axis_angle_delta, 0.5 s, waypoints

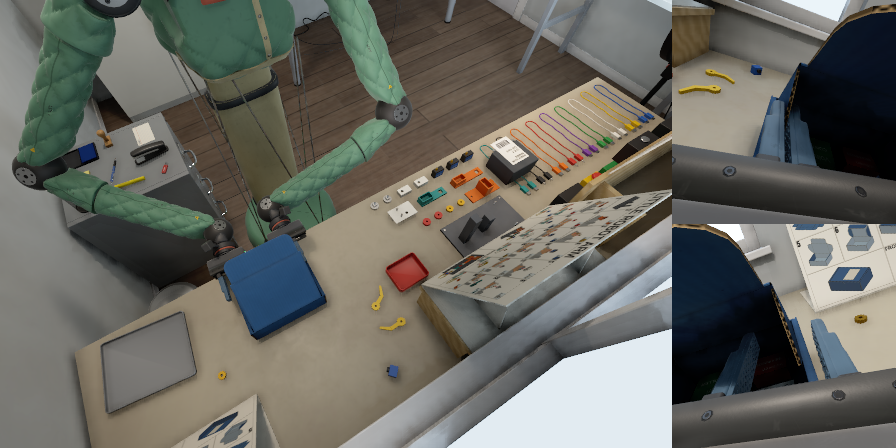R 622 -337 111, 99 -10 -5, -11 -99 -8, 52. L 632 -138 113, 100 2 -5, 2 -100 8, 2. Base. Camera 1050 -217 1033, -45 22 -87, 50 86 -4

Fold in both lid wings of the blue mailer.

right position: -2.0 0.2 0.1; gripper: 6.9
left position: -0.1 0.1 -0.1; rotation: -0.63 0.76 0.15 0.5; gripper: 0.1
base: 0.0 0.0 0.0
